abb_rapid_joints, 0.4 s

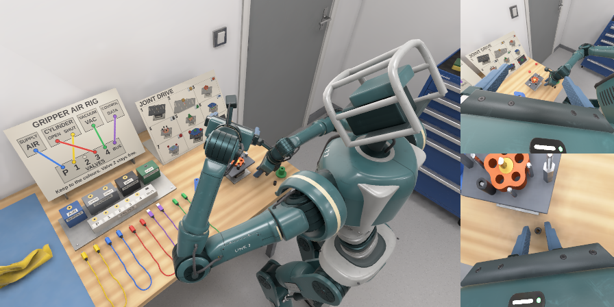R joints 59 23 -87 113 -144 80 64, 413 8 834, 41 19 -89, 43 -90 1, 30. L joints 50 67 17 129 -64 87 -1, 317 238 1285, 57 -70 -43, -81 -54 -21, 110. Torso joints 393. Base. Camera -155 669 1818, 53 -46 -71, -64 -76 2
T_ROB_R: MoveAbsJ [58.7,23.0,-86.7,112.5,-143.9,80.4,63.7], vmax, fine, tool0;
T_ROB_R: g_MoveTo 29.8;
T_ROB_L: MoveAbsJ [50.3,67.4,16.7,129.4,-64.4,87.2,-0.5], vmax, fine, tool0;
T_ROB_L: g_MoveTo 110.0;
Set_torso [393.5];
Set_base [0.0,0.0,0.0];

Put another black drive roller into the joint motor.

T_ROB_R: MoveAbsJ [58.1,22.9,-87.1,111.9,-144.6,79.7,63.7], vmax, fine, tool0;
Set_base [0.0,0.1,0.0];
